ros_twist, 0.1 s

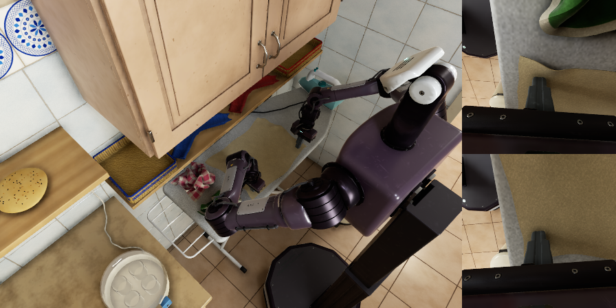R 467 -224 894, -2 17 -99, 99 14 1, 0. L 427 100 894, 3 -17 -98, 99 14 1, 0. Base. Camera -73 606 2140, 46 -36 -81, -63 -78 -2

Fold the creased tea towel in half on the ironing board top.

right_twist: {linear: {x: -0.024, y: -0.011, z: 0.001}, angular: {x: 0.00, y: 0.00, z: 0.00}}
right_gripper: {position: 0.004}
left_twist: {linear: {x: -0.030, y: 0.002, z: 0.000}, angular: {x: 0.00, y: 0.00, z: 0.00}}
left_gripper: {position: 0.000}
cmd_vel: {linear: {x: 0.000, y: 0.000}, angular: {z: 0.00}}
